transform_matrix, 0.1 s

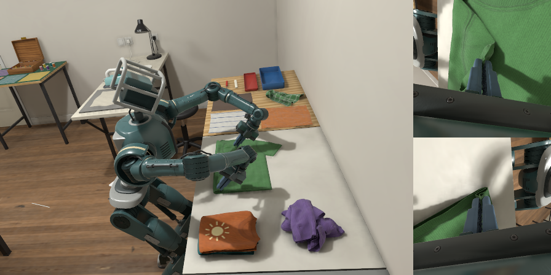R 360 -137 32, -63 0 -77, -77 -1 63, 4. L 430 188 38, -64 -2 -77, 77 1 -64, 4. Base. Camera 519 -1228 950, -14 85 -51, 99 8 -14
right matrix: 0.007 -0.774 -0.634 0.360 -1.000 -0.009 -0.001 -0.137 -0.005 0.634 -0.774 0.032; gripper: 0.004
left matrix: -0.021 0.767 -0.641 0.430 1.000 0.013 -0.017 0.188 -0.004 -0.642 -0.767 0.038; gripper: 0.004
base: 0.000 0.000 0.000

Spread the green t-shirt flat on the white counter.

right matrix: 0.008 -0.774 -0.633 0.360 -1.000 -0.009 0.000 -0.136 -0.006 0.633 -0.774 0.031; gripper: 0.000
left matrix: -0.021 0.767 -0.642 0.432 1.000 0.014 -0.016 0.189 -0.004 -0.642 -0.767 0.033; gripper: 0.000
